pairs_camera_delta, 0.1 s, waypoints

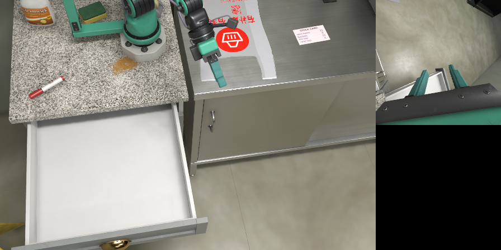R 88 -125 1133, 38 85 36, 8 36 -93, 51. Camera 1374, 2 -48 -88

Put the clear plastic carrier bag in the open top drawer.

position x=+68 y=-25 z=+66 rotation rx=+7.1 ry=+9.4 rz=-1.5 grip=-8
